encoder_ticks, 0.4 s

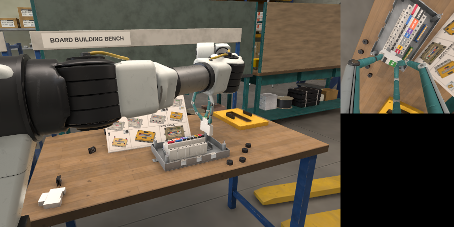R joints 83 72 -69 48 -101 98 154, 506 -691 154, -1 0 -100, 100 1 -1, 29, tips 0 -52 202, 6 0 199, -5 0 199. Torso joints 379. Base. Camera -373 -204 497, 89 -33 -30, -35 -93 -3
2996,2873,1260,2592,897,3163,3795,29,0,-52,202,6,0,199,-5,0,199,379,0,0,2048

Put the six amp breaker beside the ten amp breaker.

2925,2877,1256,2595,929,3092,3805,34,0,-19,197,-10,-24,186,11,-24,186,379,0,0,2048
